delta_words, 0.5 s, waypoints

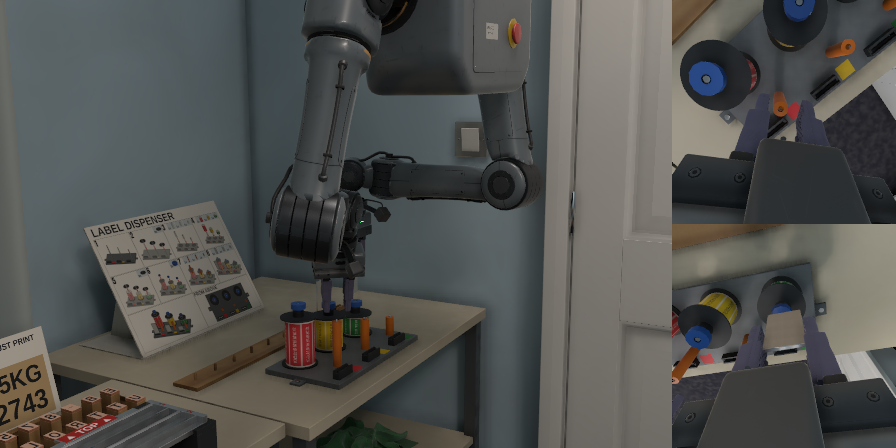R 28 413 1705, 0 100 1, 52 0 85, 39. L -6 429 1498, -5 94 33, 99 0 15, 30. Base. Camera 1347, 0 18 98, 100 2 0

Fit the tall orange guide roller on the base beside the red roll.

R right 22 up 8 near 118 tipaway 0 close 38 L left 38 up 34 near 58 tipnear 9 cw 9 tipleft 2 open 40 B500500500
